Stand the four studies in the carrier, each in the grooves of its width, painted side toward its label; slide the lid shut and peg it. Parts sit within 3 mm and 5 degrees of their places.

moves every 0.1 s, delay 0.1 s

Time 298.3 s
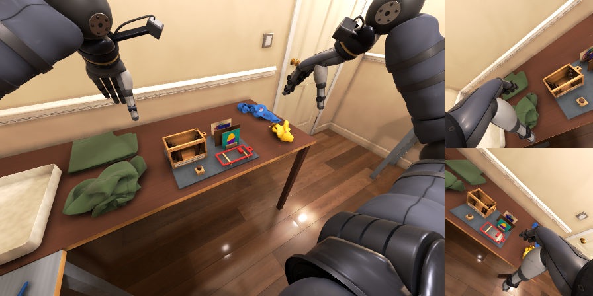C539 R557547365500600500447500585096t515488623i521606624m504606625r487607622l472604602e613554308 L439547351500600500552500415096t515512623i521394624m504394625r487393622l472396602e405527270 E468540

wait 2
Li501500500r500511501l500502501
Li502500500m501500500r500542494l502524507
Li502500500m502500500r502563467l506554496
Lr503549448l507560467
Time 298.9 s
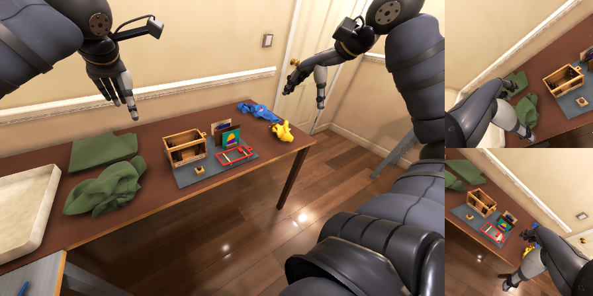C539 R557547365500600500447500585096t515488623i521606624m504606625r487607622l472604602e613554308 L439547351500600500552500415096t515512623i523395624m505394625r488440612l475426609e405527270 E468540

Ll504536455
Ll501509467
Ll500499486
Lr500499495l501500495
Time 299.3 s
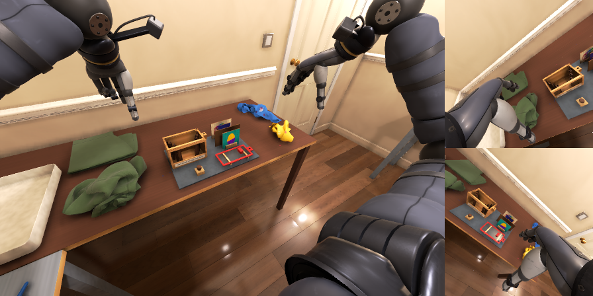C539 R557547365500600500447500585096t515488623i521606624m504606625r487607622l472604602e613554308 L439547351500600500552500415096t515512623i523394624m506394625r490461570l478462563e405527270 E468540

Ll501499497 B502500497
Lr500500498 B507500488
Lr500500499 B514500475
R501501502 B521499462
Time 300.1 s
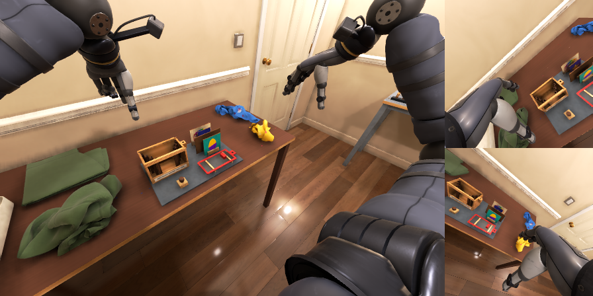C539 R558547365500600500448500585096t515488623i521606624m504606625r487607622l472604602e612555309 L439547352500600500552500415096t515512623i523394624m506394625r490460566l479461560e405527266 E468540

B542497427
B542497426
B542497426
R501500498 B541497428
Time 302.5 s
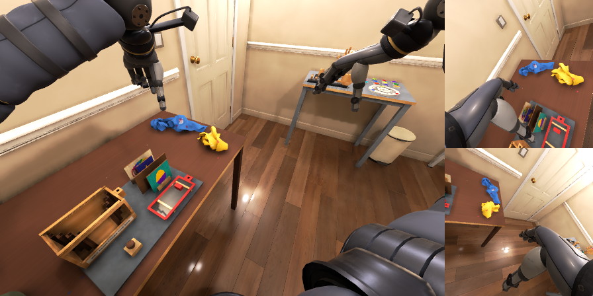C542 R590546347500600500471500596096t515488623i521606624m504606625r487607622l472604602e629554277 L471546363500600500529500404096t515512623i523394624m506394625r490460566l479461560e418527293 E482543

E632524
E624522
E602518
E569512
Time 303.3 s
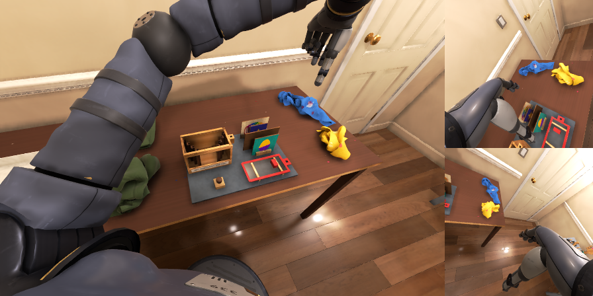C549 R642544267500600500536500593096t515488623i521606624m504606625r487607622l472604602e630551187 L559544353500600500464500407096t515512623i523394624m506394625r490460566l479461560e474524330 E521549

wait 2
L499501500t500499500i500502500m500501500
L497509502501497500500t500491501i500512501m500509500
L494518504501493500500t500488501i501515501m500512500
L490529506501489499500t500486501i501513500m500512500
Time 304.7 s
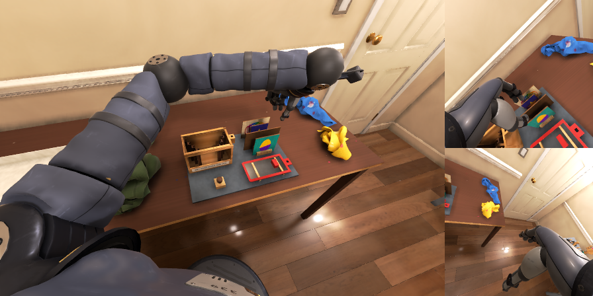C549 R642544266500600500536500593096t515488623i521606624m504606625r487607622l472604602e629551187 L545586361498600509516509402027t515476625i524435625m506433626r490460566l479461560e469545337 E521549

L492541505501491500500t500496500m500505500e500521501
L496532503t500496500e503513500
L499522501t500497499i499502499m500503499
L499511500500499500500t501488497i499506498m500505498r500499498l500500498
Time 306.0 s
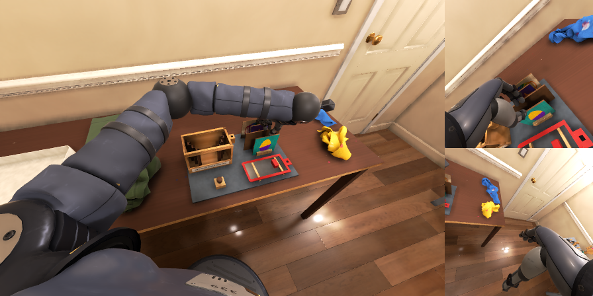C549 R642544266500600500536500593096t515488623i521606624m504606625r487607622l472604602e629551187 L543606363497600509524510404014t515468624i523439625m506439625r490460566l479461560e469556337 E521549

L499518500t500495500
L499513500t500495500i500504500m500505500
L500506500t500496500i500504500m500505500
Lt500496500i500504500m500505500
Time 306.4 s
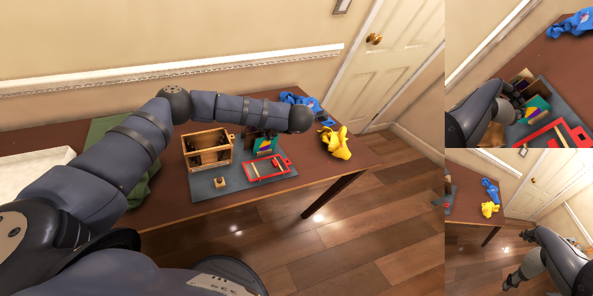C549 R642544266500600500536500593096t515488623i521606624m504606625r487607622l472604602e629551187 L543613363497600509524510403004t515463624i523443625m506444625r490460566l479461560e470559336 E521549

Lt500496500i500504500m500505500
L499500500t500500499i500505500m500499500
Lt501495498i500501499m500502498
Lt501490496i499502498m500504497r500500498l500500498
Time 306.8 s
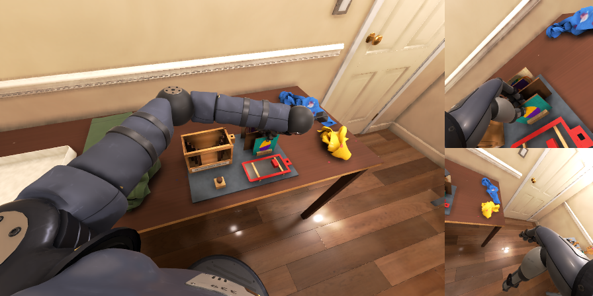C549 R642544266500600500536500593096t515488623i521606624m504606625r487607622l472604602e629551187 L543613363497600509524510403002t515463625i524446626m506446626r490460566l479461560e469559337 E521549

Lt501486496i499503498m500506498r500500497
L500500500m500505498l501500497
Lt501489496i499505498r500500497
Lm499506497r500500497l501499497
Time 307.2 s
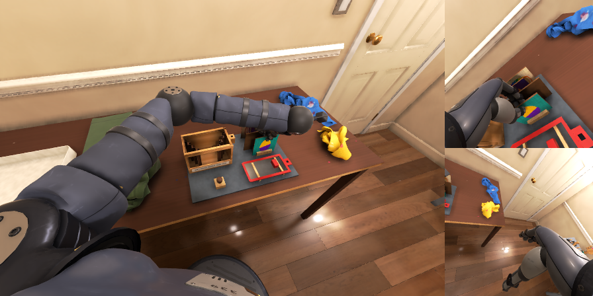C549 R642544266500600500536500593096t515488623i521606624m504606625r487607622l472604602e629551187 L543613363497600509524510403000t515460624i524445625m506446626r490460563l479461557e469559336 E521549

Lr500500497
L500499500
L500491500r500500497l500500498
L500480500e500488501
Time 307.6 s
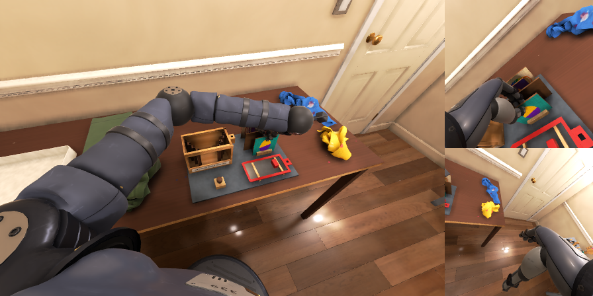C549 R642544266500600500536500593096t515488623i521606624m504606625r487607622l472604602e629551187 L543612363497600509524510403000t515461624i523446625m506446625r491460560l479460554e469559336 E521549

L500468500e500481501
L500457499r499499498l500499498e500477501
L499451499e500471500
L497450499e496463499
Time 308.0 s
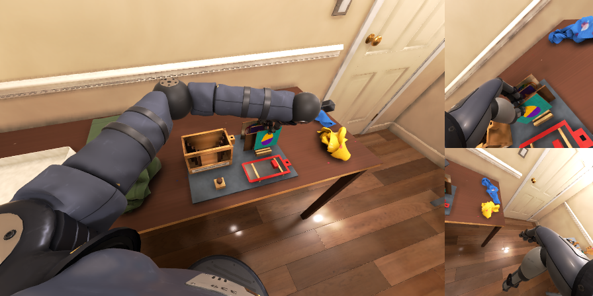C549 R642545266500600500536500593096t515488623i521606624m504606625r487607622l472604602e629552187 L543598362497600509524510403000t515461624i524446625m506446625r490459557l479459552e469550337 E521549

L485456498r500498499l500499499e485453498
L469467495e469455499
L456483492e459466499
L450495490e452476499
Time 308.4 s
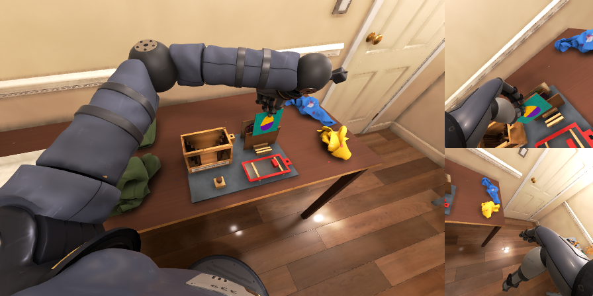C549 R642544266500600500536500593096t515488623i521606624m504606625r487607622l472604602e629551187 L533580361497599510524510403000t515461624i524446625m506446625r490457556l478458551e457530336 E521549

L448501490e451489499
L449501491e449497498
L449501490e450500495
L449500490e450502492
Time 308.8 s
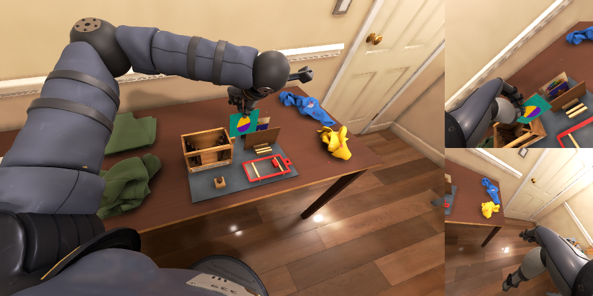C549 R642544266500600500536500593096t515488623i521606624m504606625r487607622l472604602e629551187 L511580357497599510524510403000t515461624i524446625m506446625r490457556l478458550e435528335 E521549

L450501490e451504489
L453501491e453504486
L463500493
L474500495
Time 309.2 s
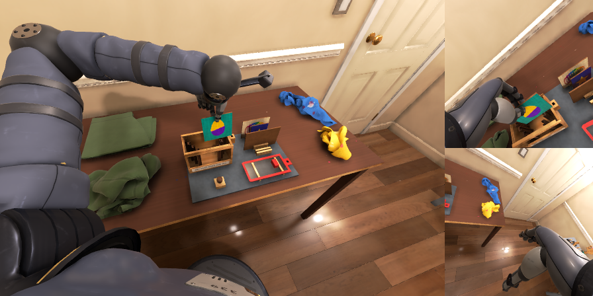C549 R642544266500600500536500593096t515488623i521606624m504606625r487607622l472604602e630551187 L490580353497599510524510403000t515461624i524446625m506446625r490457556l478458550e415529330 E521549

L487500498
L496500500
hold
hold
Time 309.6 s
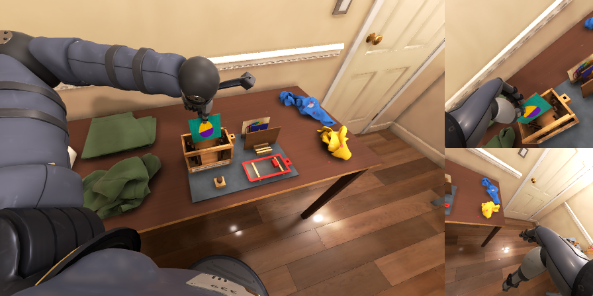C549 R642544266500600500536500593096t515488623i521606624m504606625r487607622l472604602e630551187 L485580352497600509524510403000t515461624i524446625m506446625r490457556l478458550e411530328 E521549

L500506500500501500500
L499512499501502500500
L499514499t500490497
L499512499
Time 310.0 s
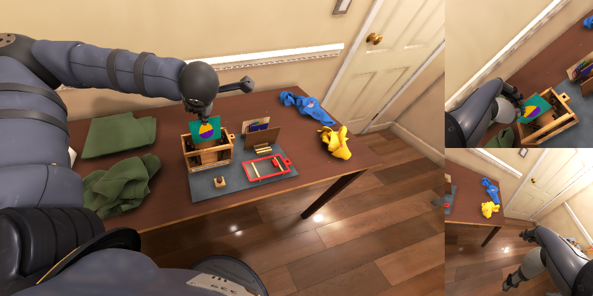C549 R642544266500600500536500593096t515488623i521606624m504606625r487607622l472604602e630551187 L485583352497599510522511403000t515461624i524446625m506446625r490457556l478458550e411531329 E521549

L500510500
L500509500
L500506500
hold
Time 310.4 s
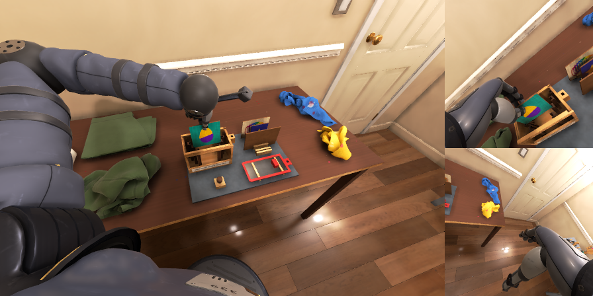C549 R642544266500600500536500593096t515488623i521606624m504606625r487607622l472604602e629551187 L484588352497599510522511403000t515461624i523446625m506446625r490457556l478458550e411534329 E521549

hold
hold
L501506500500500501500
L501514501499500501500
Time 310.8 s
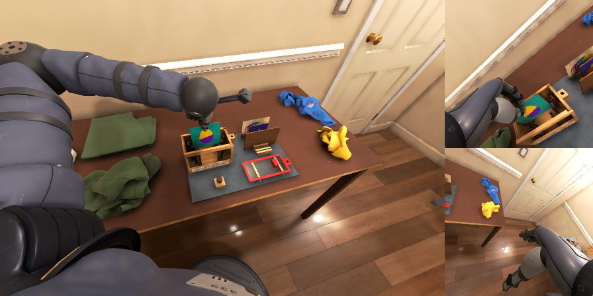C549 R642544266500600500536500593096t515488623i521606624m504606625r487607622l472604602e630551187 L485589352496599510522511403000t515461624i523446625m506446625r490457556l478458550e412535330 E521549

L501522501497500501500
L500526501495500500500e501510503
L500529501493500499500e499511502
L500528501493500498500e498511501
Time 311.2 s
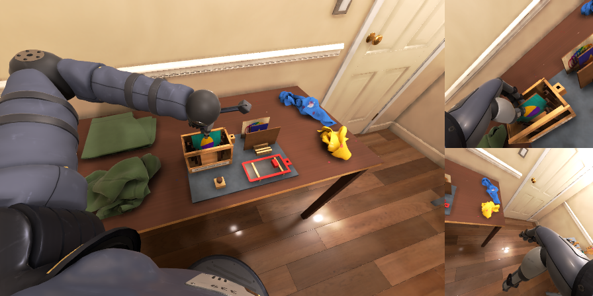C549 R642544266500600500536500593096t515488623i521606624m504606625r487607622l472604602e629551187 L485599352496600505522505403000t515461624i523446625m506446625r490457556l478458550e413538331 E521549

L499524501494500498500e498510500
L499518501495500499500t500492497i499504499m500504498
L500510501t500497499i500501499m500501499
L500504500t500501500i500499500m500499500
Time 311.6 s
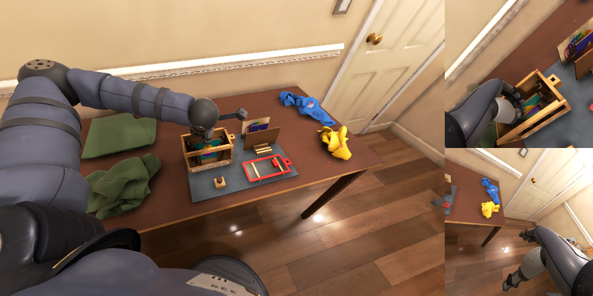C549 R642544266500600500536500593096t515488623i521606624m504606625r487607622l472604602e630551187 L485609352498600496522496402001t515462624i523446625m506447625r490457556l478458550e412543331 E521549

Lt500502500i500497500m500498500
Lt500503500i500496500m500496500
Lt500503500i500496500m500496500
Lt500503500i500498500m500496500r500501502l500501502
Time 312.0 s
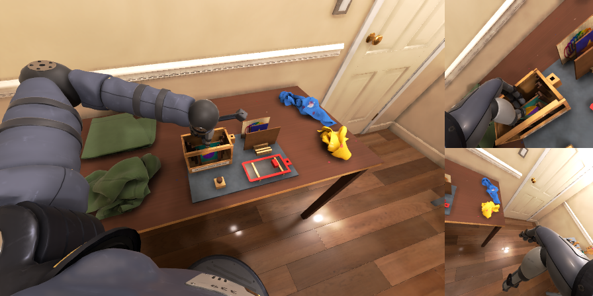C549 R642544266500600500536500593096t515488623i521606624m504606625r487607622l472604602e629551187 L485609352498600496522497402006t515464624i523442625m506443625r490457556l478458550e412543331 E521549

L500498500r500501504l500501503
L500490500i500499500r500503505l501502506
L501481500r500501506l500501504
L506475504i500499501l500500502
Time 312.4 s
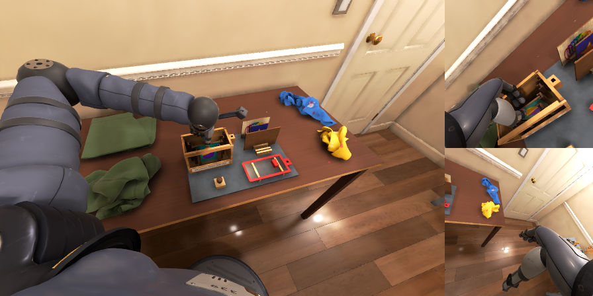C549 R642544266500600500536500593096t515488623i521606624m504606625r487607622l472604602e630551187 L485605352498600496522497402011t515466624i523440625m506440625r490460562l478460556e412541331 E521549

L513474510501500500500r500499503l500500502
L525484518502500500500r500500502e524490509
L536496526503500500500m500499500r500500502e537494513
L541502529503499500500l500500501e543499514
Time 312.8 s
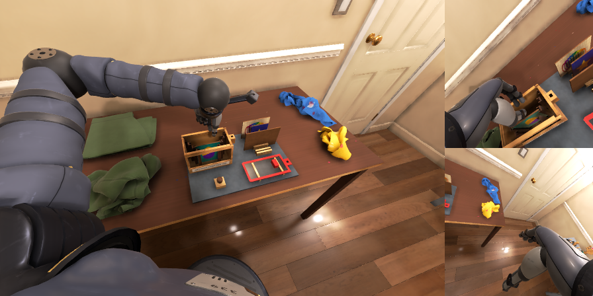C549 R642544266500600500536500593096t515488623i521606624m504606625r487607622l472604602e630551187 L496598360498600499522499402012t515467624i524440626m506440625r490459565l478460558e422537335 E521549

L541503529503499500500e543502512
L540502529504500500500l501500501e542502509
L540502529504500500500t500501500i500499500e541502506
L540502529504499500500
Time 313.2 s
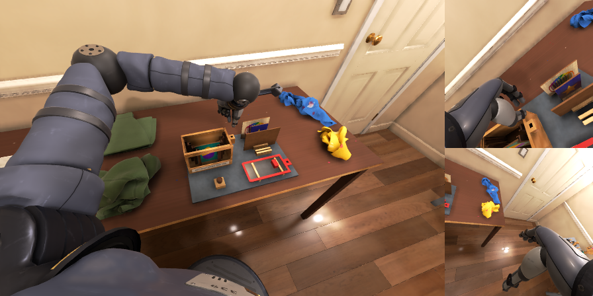C549 R642544266500600500536500593096t515488623i521606624m504606625r487607622l472604602e630551187 L514599373497600503523504403012t515467624i523440626m506439625r490459566l479460559e441538338 E521549

L540503529504499500500l500501501
L539503529504500500500
L536502527504500500500m500499500
L528502520
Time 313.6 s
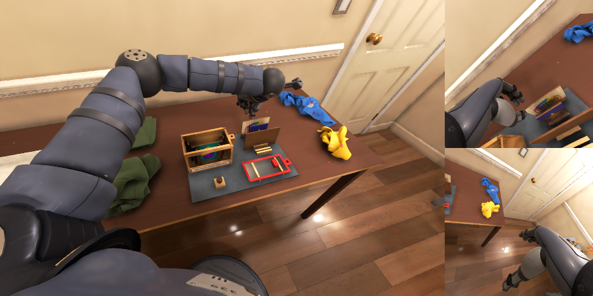C549 R642544266500600500536500593096t515488623i521606624m504606625r487607622l472604602e629551187 L530600385497600508524508403013t515467624i524439626m506439625r490459566l479461560e460541338 E521549

L519501514502500499500e522501496
L509500507e512499498
hold
L499500500
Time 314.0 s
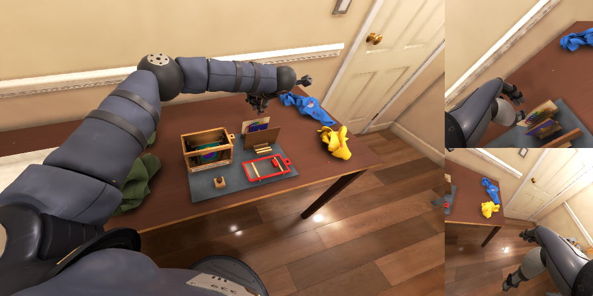C549 R642544266500600500536500593096t515488623i521606624m504606625r487607622l472604602e629551187 L536600389497600509524510403014t515467624i524439626m506438625r490459566l479461560e466542337 E521549

hold
hold
hold
L500508500
L500517500
